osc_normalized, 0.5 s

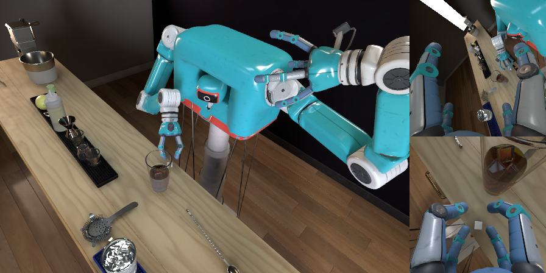R 312 30 1113, 38 51 -77, 25 -86 -44, 43, tips 0 -28 123, 28 0 123, 0 28 123, -28 0 123. L 268 334 1573, 11 -91 -40, -99 -7 -10, 126, tips 0 73 123, 73 0 123, 0 -73 123, -73 0 123. Camera 751 576 1821, -57 -50 -65, -71 70 8

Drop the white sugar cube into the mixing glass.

[0.004, 0.014, -0.076, 0.000, 0.014, -0.038, 0.32, 0.000, 0.000, 0.000, 0.000, 0.000, 0.000, 0.000, 0.000, 0.000, 0.000, 0.000, 0.000, 0.000, 0.000, 0.000, 0.000, 0.000, 0.000, -1.00, 0.000, 0.000, 0.000, 0.000, 0.000, 0.000, 0.000, 0.000, 0.000, 0.000, 0.000, 0.000]
